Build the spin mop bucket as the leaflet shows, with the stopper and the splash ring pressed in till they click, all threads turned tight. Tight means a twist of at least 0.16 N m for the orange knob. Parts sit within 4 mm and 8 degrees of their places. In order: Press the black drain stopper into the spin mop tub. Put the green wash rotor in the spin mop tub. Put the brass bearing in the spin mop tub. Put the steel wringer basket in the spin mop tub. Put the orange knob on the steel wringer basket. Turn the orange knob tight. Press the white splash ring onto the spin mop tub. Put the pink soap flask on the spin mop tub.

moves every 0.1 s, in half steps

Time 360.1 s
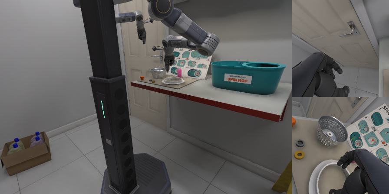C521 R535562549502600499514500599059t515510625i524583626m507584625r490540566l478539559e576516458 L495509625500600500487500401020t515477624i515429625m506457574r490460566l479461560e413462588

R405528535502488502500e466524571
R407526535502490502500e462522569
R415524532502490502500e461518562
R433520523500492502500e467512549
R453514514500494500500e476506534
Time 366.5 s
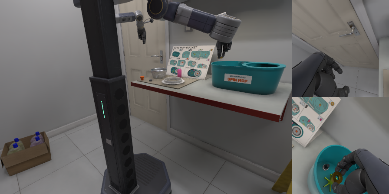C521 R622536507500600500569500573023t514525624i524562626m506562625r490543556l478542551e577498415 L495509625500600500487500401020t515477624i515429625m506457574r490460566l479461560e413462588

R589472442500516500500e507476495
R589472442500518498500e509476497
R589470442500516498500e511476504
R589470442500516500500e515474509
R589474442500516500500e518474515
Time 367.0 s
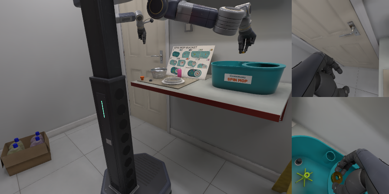C521 R647528492500600500579500561023t514525624i524562626m506562625r490543556l478542551e579491414 L495509625500600500487500401020t515477624i515429625m506457574r490460566l479461560e413462588

R591486442500518498500e519480521
R586502446498520498500e518486525
R569536455498522498500e514504527
R548564470500522498500e504522523
R523570484500516498500e499526516
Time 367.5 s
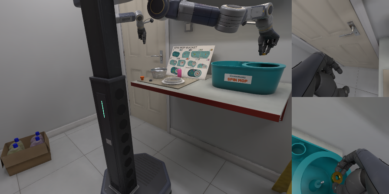C521 R668534479500600500589500545023t514525624i524562626m506562625r490543556l478542551e582490420 L496509625500600500487500401020t515477624i515429625m506457574r490460566l479461560e413462588

R505556493500510498500
R496528499
R496508501
hold
R496498499
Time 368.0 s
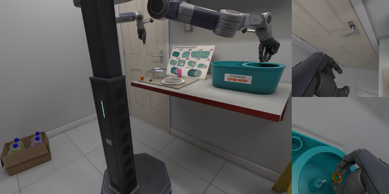C521 R670542478501600500591499541023t514525624i524562626m506562625r490543556l478542551e581494421 L495509625500600500487500401020t515477624i515429625m506457574r490460566l479461560e413462588

R496502499
R498528502502500502500
R499554504
R499562506504500503500
R499556504t502512498i499491497
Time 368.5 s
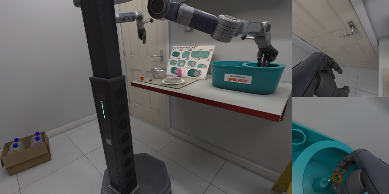C521 R670553479499600502591500541023t514525624i524562626m506562625r490543556l478542551e581498424 L496509625500600500487500401020t515477624i515429625m506457574r490460566l479461560e413462588

R498544502
R496532499
R496530499
R496538499e500510512
R498546500e499512516
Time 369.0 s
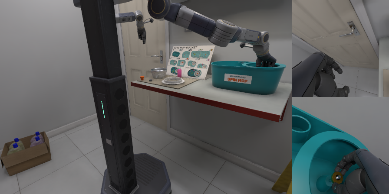C521 R670564479499600502591500541023t514524624i524562625m506562625r490543556l478542551e580503427 L495509625500600500487500401020t515477624i515429625m506457574r490460566l479461560e413462588

R496550499e499516518
R496542499
R496526499
R496510499
R496502499
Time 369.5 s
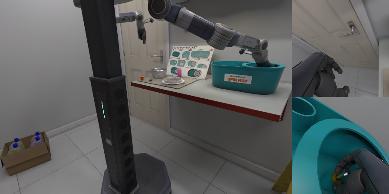C521 R670572479499600502591500541023t514525625i524562625m506562625r490543556l478542551e579506430 L495509625500600500487500401020t515477624i515429625m506457574r490460566l479461560e413462588

R496500499
hold
Rt503510498i498494498m500497499
R496498499t501503500i499498500m500499500
R496496499t500499500i500501500m500501500
Rt500498500i501502500m500502500
R496492499t500497500i500503500m500503500
R496462501t500496500i500504500m500504500
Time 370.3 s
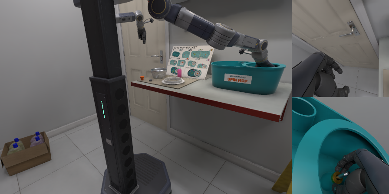C521 R669572479499600502591500541028t514522625i524565626m506565625r490543556l478542551e579506429 L496509625500600500487500401020t515477624i515429625m506457574r490460566l479461560e413462588

R496428501502498500500t501490500i500514500m500514500r500498504l500500503
R487404506t501483500i500520500m500520500r500499504l500499503
R477396514500496498500t501488500r500498507l501498506e507460469
R463400528500494498500l500499503
R449412540500492500500r500500504l500500503
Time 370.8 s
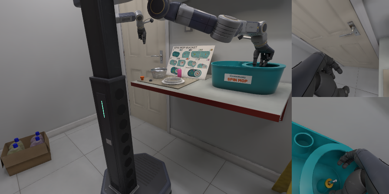C521 R665548483500600503590499544064t515507625i524585626m506586625r490540563l478540556e580498421 L495509625500600500487500401020t515477624i515429625m506457574r490460566l479461560e413462588

R432432551500490502500t500501500r500500502l500500502
R423452560500488502500t500501500r500500502e501488492
R416472565500486500500e501494496
R413486568500486500500r500500501l501500501e501502504
R411498568500486500500r500500501e502510513
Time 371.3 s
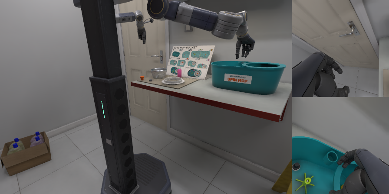C521 R645537499499600503584499554064t515508625i524586626m506586625r490540565l478540559e579496418 L495509625500600500487500401020t515477624i515429625m506457574r490460566l479461560e413462588

R411502568500486502500l500499501e505508517
R411504568500486502500l500499501e506512523
R411506568500486500500e507512528
R411506568500486500500e510508534
R411506568500486500500e513508541
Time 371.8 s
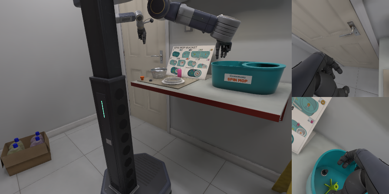C521 R621538518499600502577500564064t515508625i524586626m506586625r490540566l479539560e581498424 L495509625500600500487500401020t515477624i515429625m506457574r490460566l479461560e413462588

R413504568500486500500e514508547
R413506568500486500500e513508553
R413504568500486500500e512506559
R411504568500486500500e512506563
R411506568500486500500e511504569
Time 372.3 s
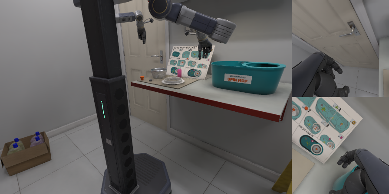C521 R597540538499600502567499574064t515508625i524586626m506586625r490540566l479539560e584500439 L495509625500600500487500401020t515477624i515429625m506457574r490460566l479461560e413462588

R412506566500486500500e508504572
R412506566500486500500e503504578
R414504566500486500500e498502581
R414504566500486500500e494500584
R413504568500486500500e488500585
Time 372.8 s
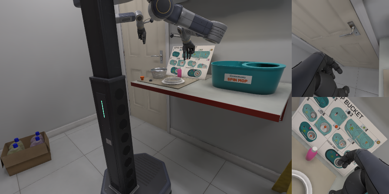C521 R574542556499600501557500582064t515508625i524586626m506586625r490540566l479539560e585501460 L495509625500600500487500401020t515477624i515429625m506457574r490460566l479461560e413462588

R414506566500488500500e481500586
R414506566502488500500e477496585
R414504566502486498500e471494584
R414504566500486498500e465494585
R412504566500486500500e460492582
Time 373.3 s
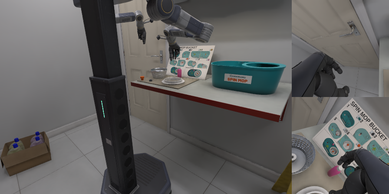C521 R550544576500600500546500589064t515508625i524586626m506586625r490540566l479539560e578500483 L495509625500600500487500401020t515477624i515429625m506457574r490460566l479461560e413462588

R412504566502486500500e454492579
R414504566502486500500e449490574
R416512563500486500500e444492570
R428532555500486500500e444502555
R444552543502486500500e451512538
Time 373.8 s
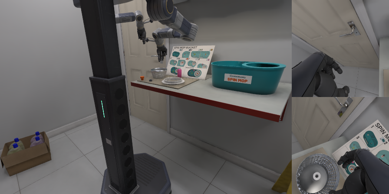C521 R527548594500600500534501594064t515508625i524586626m506586625r490540566l479539560e563498503 L495509626500600500487500401020t515477624i515429625m506457574r490460566l479461560e413462588

R468556523502488500500
R489548506502492500500
R500528498
hold
R501500496
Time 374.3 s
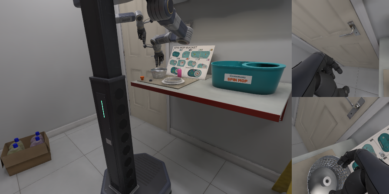C521 R523558597499600500528500596064t515508625i524586626m506586625r490540566l479539560e559501505 L495509625500600500487500401020t515477624i515429625m506457574r490460566l479461560e413462588

hold
R500504498t500503500i500498500m500496500
R510532502500500498500t500504500i500497500m500495500
R515564505m500495500
R512584502t500504500i500496500m500495500
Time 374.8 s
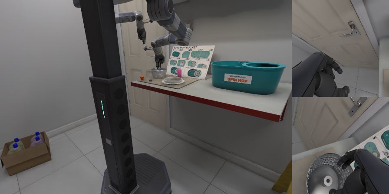C521 R524565598500600500528500596057t515511625i524583626m506582625r490540566l479539560e557504505 L495509626500600500487500401020t515477624i515429625m506457574r490460566l479461560e413462588

R506584499t500504500m500495500e476526500
R501568496i500496500m500495500e477518502
R501548496t500504500i500495500m500495500e481514503
R501524496t500504500i500494500m500495500
Rt500504500i500494500m500495500
